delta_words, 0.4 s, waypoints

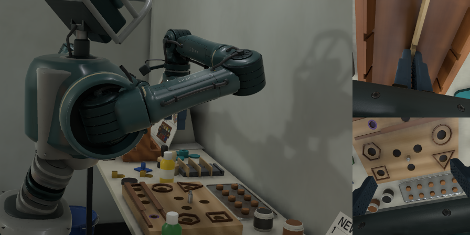R 11 315 1459, 0 100 0, -29 0 96, 110. L -116 534 2025, 0 100 0, 97 0 24, 4. Base. Camera 574, 1 21 98, 100 -5 0

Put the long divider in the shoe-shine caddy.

R right 0 L down 1 tipaway 0 open 11 B500500500
